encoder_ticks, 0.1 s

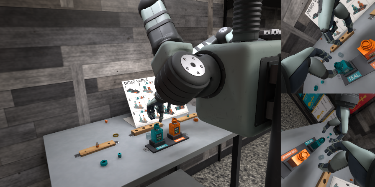R joints 117 24 47 102 15 -27 -97, 449 -23 142, 0 1 -100, -12 99 1, 36, tips 13 15 105, 20 63 105, 5 63 106, -8 34 55. L joints 138 -10 45 133 50 17 50, 399 62 139, 0 0 -100, -99 -17 0, 36, tips 12 -15 104, 20 -64 106, 5 -64 105, -8 -34 55. Torso joints 806. Base. Camera -240 497 451, 85 -48 -24, -50 -86 -7
3375,2317,2580,3206,2217,1739,947,36,13,15,105,20,63,105,5,63,106,-8,34,55,3618,1935,2558,3567,2621,2240,2612,36,12,-15,104,20,-64,106,5,-64,105,-8,-34,55,806,0,0,2048

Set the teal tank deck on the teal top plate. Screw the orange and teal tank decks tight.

3375,2265,2534,3106,2190,1560,790,36,13,15,105,20,63,105,5,63,106,-8,34,54,3602,1904,2561,3551,2635,2230,2660,36,12,-15,104,20,-63,106,5,-64,105,-8,-34,55,806,0,0,2048
